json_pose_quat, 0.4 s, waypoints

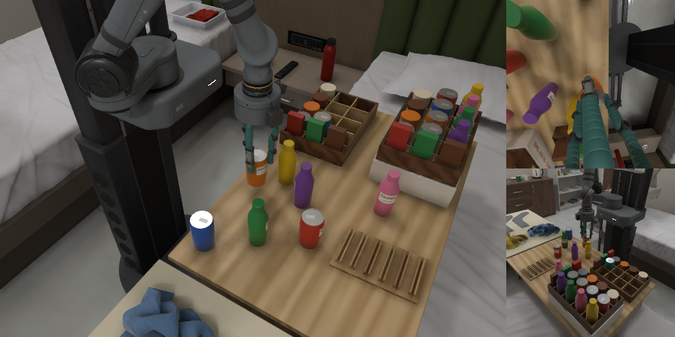R 346 20 909, 0 0 -100, -79 -61 0, 51. Base. Camera 719 -603 1562, -38 62 -69, 85 53 0
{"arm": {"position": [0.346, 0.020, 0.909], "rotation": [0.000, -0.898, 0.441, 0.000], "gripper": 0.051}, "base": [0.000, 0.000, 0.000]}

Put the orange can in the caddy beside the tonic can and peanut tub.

{"arm": {"position": [0.351, 0.048, 1.003], "rotation": [0.000, -0.950, 0.311, 0.001], "gripper": 0.042}}
